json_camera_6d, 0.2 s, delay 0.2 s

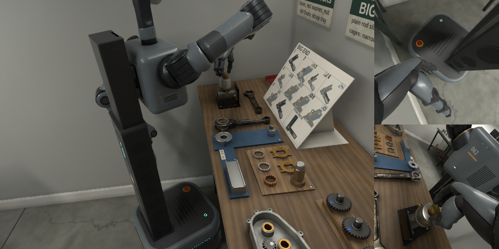R 183 -250 1226, 11 84 54, -72 44 -54, 37, tips 17 20 124, 26 73 124, 6 74 124, -13 40 66. L -266 257 1566, -56 83 6, -81 -53 -25, 96, tips 17 13 122, 29 -106 123, 6 -107 125, -18 -107 121. Base. Camera 1501, -12 -83 -54
{"right": {"position": [0.183, -0.250, 1.226], "rotation": [0.685, 0.331, -0.649, -0.721, 0.439, -0.536], "gripper": 0.037, "thumb": [0.017, 0.020, 0.124], "index": [0.026, 0.073, 0.124], "middle": [0.006, 0.074, 0.124], "ring": [-0.013, 0.040, 0.066]}, "left": {"position": [-0.266, 0.257, 1.566], "rotation": [0.172, 0.192, -0.966, -0.811, -0.529, -0.249], "gripper": 0.096, "thumb": [0.017, 0.013, 0.122], "index": [0.029, -0.106, 0.123], "middle": [0.006, -0.107, 0.125], "ring": [-0.018, -0.107, 0.121]}, "base": [0.000, 0.000, 0.000]}

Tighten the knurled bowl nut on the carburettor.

{"right": {"position": [0.183, -0.249, 1.226], "rotation": [0.989, -0.147, 0.005, 0.083, 0.529, -0.845], "gripper": 0.037, "thumb": [0.016, 0.020, 0.124], "index": [0.026, 0.074, 0.124], "middle": [0.006, 0.074, 0.124], "ring": [-0.013, 0.040, 0.067]}, "left": {"position": [-0.267, 0.257, 1.566], "rotation": [0.172, 0.192, -0.966, -0.812, -0.529, -0.249], "gripper": 0.096, "thumb": [0.017, 0.013, 0.122], "index": [0.029, -0.106, 0.123], "middle": [0.006, -0.107, 0.125], "ring": [-0.018, -0.107, 0.121]}, "base": [0.000, 0.000, 0.000]}
